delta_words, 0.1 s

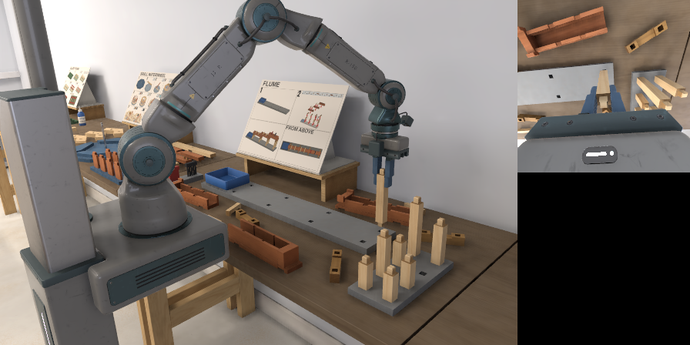R 300 385 1033, 0 100 0, 65 0 -76, 21. Base. Camera 548, -2 32 95, 100 5 0

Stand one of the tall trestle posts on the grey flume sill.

R down 1 near 1 tipaway 0 close 12 B500500500
